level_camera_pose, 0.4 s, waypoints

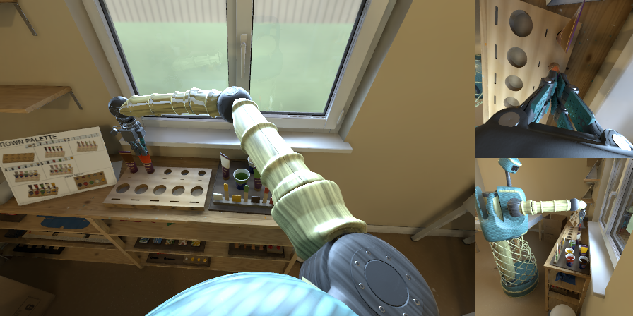R -467 568 677, 0 100 -1, 5 1 100, 3. Base. Head -37 42. Camera 741, 0 67 74, 100 0 0
R383642419500600499505501600003 B500500500 E500500

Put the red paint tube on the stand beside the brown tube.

R383643419500600499505501600000
